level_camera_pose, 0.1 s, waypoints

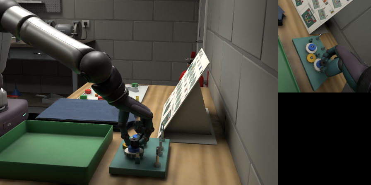R -7 340 851, -1 100 0, 90 1 45, 19, tips 14 29 124, 24 63 125, 6 63 125, -10 40 64, -21 39 57. Base. Camera 412, 0 24 97, 100 -2 0
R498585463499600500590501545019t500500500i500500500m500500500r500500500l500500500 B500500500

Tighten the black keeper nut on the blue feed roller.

R498585463499600501591501459004t503513497i499493499m500494498r500500496l501501498
